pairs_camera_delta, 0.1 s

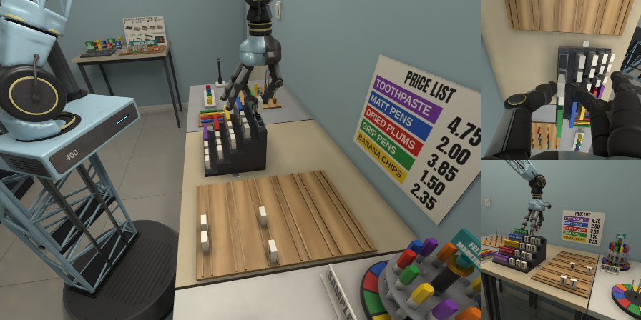R 60 -194 717, 4 79 61, -99 12 -9, 9, tips 0 -17 176, 30 99 175, 0 15 178, -30 109 170. Base. Camera 525, -3 -79 -61

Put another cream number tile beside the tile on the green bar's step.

position x=-3 y=+10 z=+7 rotation rx=-0.2 ry=+1.3 rz=-0.8 grip=-9 thumb thumb_x=+0 thumb_y=+9 thumb_z=-4 index index_x=+0 index_y=+0 index_z=+0 middle middle_x=+0 middle_y=-14 middle_z=-6 ring ring_x=+0 ring_y=+1 ring_z=-1 | base forward=+0 left=+0 turn_left=+0.0
